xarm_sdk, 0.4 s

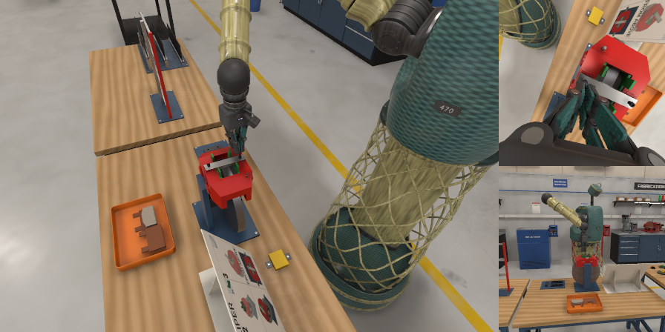R 540 -434 363, 0 0 -100, 96 -26 0, 4. Base. Camera 986 34 944, -51 -47 -72, -68 73 1
arm.set_servo_cartesian([539.6, -433.6, 362.5, -179.8, 0.0, 74.8])
arm.set_gripper_position(32)
base.move(0.0, 0.0, 0.0)

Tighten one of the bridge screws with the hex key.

arm.set_servo_cartesian([527.2, -423.7, 362.1, -179.8, 0.7, 28.1])
arm.set_gripper_position(0)
base.move(0.1, 0.0, 0.0)
